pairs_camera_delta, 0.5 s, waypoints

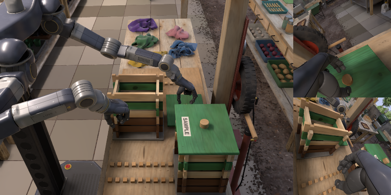R -111 94 1044, 3 78 63, 73 -45 52, 21, tips 15 28 125, 24 65 125, 7 65 125, -10 40 66, -21 39 60. L 204 22 1460, -3 89 46, -100 -1 -5, 44, tips 15 -17 125, 23 -76 126, 6 -76 125, -10 -40 66, -22 -39 60. Base. Camera 1025, -3 -77 -63

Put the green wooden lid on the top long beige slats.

R: grip=+1 thumb thumb_x=+0 thumb_y=+0 thumb_z=+0 index index_x=+0 index_y=+0 index_z=+0 middle middle_x=+0 middle_y=+0 middle_z=+0 ring ring_x=+0 ring_y=+0 ring_z=+0 little little_x=+0 little_y=+0 little_z=+0 | L: position x=+2 y=+22 z=+18 rotation rx=-0.1 ry=+0.0 rz=-0.6 grip=-1 thumb thumb_x=+0 thumb_y=+0 thumb_z=+0 index index_x=+0 index_y=+1 index_z=+0 middle middle_x=+0 middle_y=+0 middle_z=+0 ring ring_x=+0 ring_y=+0 ring_z=+0 little little_x=+0 little_y=+0 little_z=+0 | base forward=+0 left=+0 turn_left=+0.0
